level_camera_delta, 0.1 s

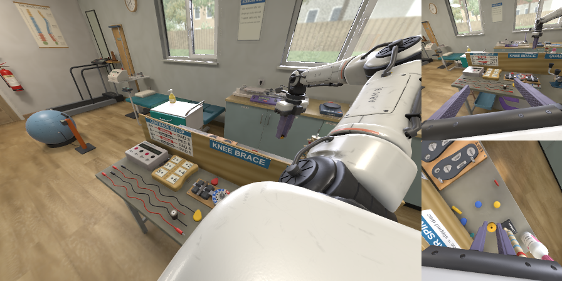R 347 363 587, -1 100 1, 95 0 30, 25. L -319 276 29, 22 35 91, 98 -6 -21, 128. Base. Head -58 34. Camera 597, 0 56 83, 100 0 0

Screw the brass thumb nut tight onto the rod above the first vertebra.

R538467483499494499494 L500500500 B500500500 E500500
